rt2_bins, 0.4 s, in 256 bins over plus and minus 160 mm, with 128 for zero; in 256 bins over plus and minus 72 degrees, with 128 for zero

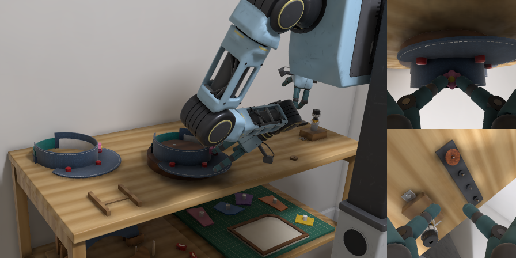R 491 -336 924, 36 -9 -93, 79 -49 36, 112, tips 19 -89 118, 19 88 118, -19 23 131, -19 -23 131. L 350 99 861, 62 43 -65, -54 84 4, 112, tips 18 88 118, 19 -88 118, -19 -12 128, -19 13 128. Base. Camera -556 864 1365, 76 -56 -34, -57 -82 5

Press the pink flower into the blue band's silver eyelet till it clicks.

0 128 128 128 128 128 128 0 128 128 128 128 128 128 128 128 128 128 128 128 131 131 129 128 128 128 0 128 128 128 128 128 128 128 128 128 128 128 128 128 128 128
